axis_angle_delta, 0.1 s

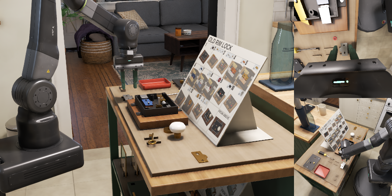R 444 -21 84, 0 0 -100, -91 41 0, 36. Base. Camera -429 -1302 542, 57 76 -31, 80 -61 -2

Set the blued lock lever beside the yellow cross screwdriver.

position: -0.9 -4.1 2.3; rotation: -0.04 0.20 -0.98 0.5; gripper: 3.3
